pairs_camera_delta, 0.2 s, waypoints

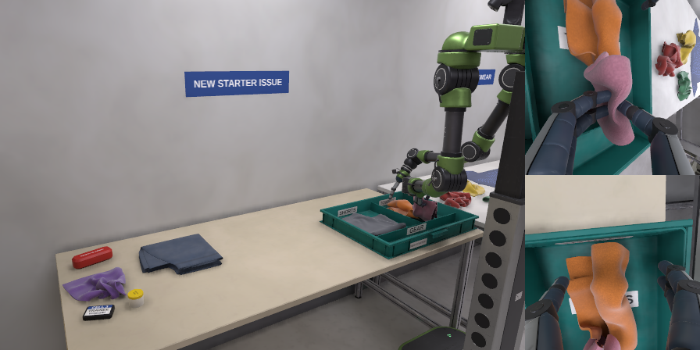R 794 111 2218, -3 90 44, 87 -19 46, 126, tips 0 -72 146, 12 71 147, -12 72 146. L 843 139 1990, 38 59 71, 77 -62 11, 5, tips 0 13 144, 12 -10 144, -12 -10 144. Base. Camera 815, 0 -96 -28

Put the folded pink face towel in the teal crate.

R: position x=+9 y=-21 z=-23 rotation rx=-3.5 ry=+0.3 rz=-1.1 grip=-1 thumb thumb_x=+0 thumb_y=-1 thumb_z=+0 index index_x=+0 index_y=+1 index_z=+0 middle middle_x=+0 middle_y=+0 middle_z=+0 | L: position x=-1 y=+0 z=+0 rotation rx=-0.3 ry=+0.1 rz=+0.0 grip=-5 thumb thumb_x=+0 thumb_y=-16 thumb_z=-8 index index_x=+0 index_y=+12 index_z=-5 middle middle_x=+0 middle_y=+9 middle_z=-4 | base forward=+0 left=+0 turn_left=+0.0
